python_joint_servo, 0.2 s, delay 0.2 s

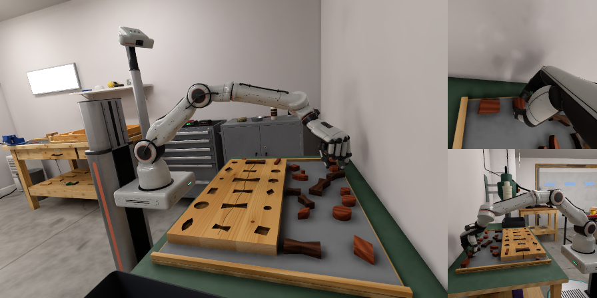R joints -11 45 61 -52 58 48, 868 62 41, 5 -2 -100, 82 -57 6, 14, tips 22 41 176, 22 92 178, 9 62 94, -14 58 83, -30 58 75. Torso joints 394. Base. Camera 727 -876 369, -31 92 -25, 95 29 -10
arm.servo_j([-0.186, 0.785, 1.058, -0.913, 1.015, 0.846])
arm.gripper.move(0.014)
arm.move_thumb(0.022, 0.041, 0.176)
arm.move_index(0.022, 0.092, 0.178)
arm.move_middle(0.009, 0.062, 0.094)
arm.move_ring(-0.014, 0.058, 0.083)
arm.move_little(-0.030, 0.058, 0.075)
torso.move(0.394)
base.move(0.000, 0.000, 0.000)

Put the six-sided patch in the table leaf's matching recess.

arm.servo_j([-0.171, 0.669, 1.139, -0.914, 1.054, 0.819])
arm.gripper.move(0.000)
arm.move_thumb(0.023, 0.052, 0.173)
arm.move_index(0.024, 0.081, 0.175)
arm.move_middle(0.009, 0.063, 0.090)
arm.move_ring(-0.015, 0.060, 0.080)
arm.move_little(-0.030, 0.059, 0.073)
